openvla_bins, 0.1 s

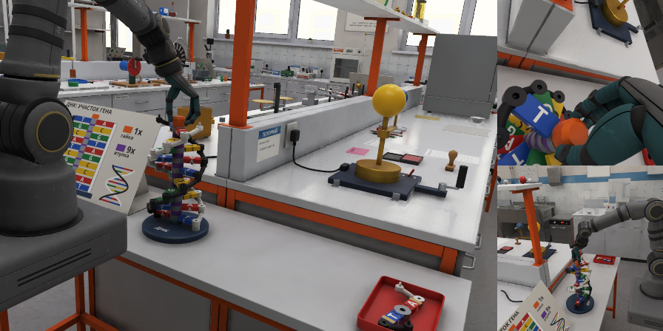R -173 -115 1057, -26 94 22, 92 17 36, 25, tips 13 20 104, 19 58 106, 3 58 105. Base. Camera 487, 7 -96 -27

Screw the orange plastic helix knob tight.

128 128 128 125 171 140 33 128 128 128 128 128 128 128 128 128 128 128 128
